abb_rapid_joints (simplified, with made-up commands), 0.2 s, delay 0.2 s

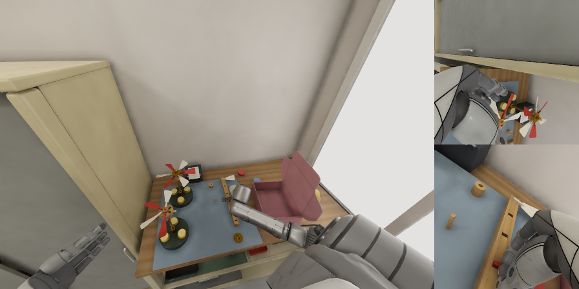R joints 1 36 -24 97 1 -61 61, 538 -426 840, 0 0 -100, 89 -46 0, 0, tips 18 43 123, 20 58 124, 7 47 76, -11 43 67. L joints 5 30 0 144 -135 79 -37, 465 114 1212, 54 -84 -1, -45 -30 84, 104, tips 9 10 133, 25 -112 135, 6 -113 135, -11 -113 131. Torso joints 909. Base. Camera 127 -49 1626, 69 -45 -56, -55 -84 0
T_ROB_R: MoveAbsJ [0.6,36.3,-23.8,96.8,1.2,-61.1,61.5], v10, fine, tool0;
T_ROB_R: g_MoveTo 0.0;
T_ROB_R: Set_thumb [18.3,42.6,122.8];
T_ROB_R: Set_index [19.8,58.3,124.0];
T_ROB_R: Set_middle [7.1,46.8,75.7];
T_ROB_R: Set_ring [-10.7,43.3,66.6];
T_ROB_L: MoveAbsJ [4.5,29.8,-0.2,144.3,-135.2,79.1,-36.9], v10, fine, tool0;
T_ROB_L: g_MoveTo 103.7;
T_ROB_L: Set_thumb [8.8,9.9,133.1];
T_ROB_L: Set_index [24.9,-112.5,134.8];
T_ROB_L: Set_middle [6.5,-112.5,135.3];
T_ROB_L: Set_ring [-11.4,-113.3,131.3];
Set_torso [908.6];
Set_base [0.0,0.0,0.0];

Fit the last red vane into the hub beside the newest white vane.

T_ROB_R: MoveAbsJ [0.5,37.6,-22.9,101.1,2.7,-64.8,60.8], v100, fine, tool0;
T_ROB_R: Set_thumb [19.3,51.7,118.8];
T_ROB_R: Set_index [20.8,51.3,120.1];
T_ROB_R: Set_middle [7.1,46.9,71.5];
T_ROB_R: Set_ring [-10.7,44.3,62.6];
Set_base [0.0,-0.1,0.0];
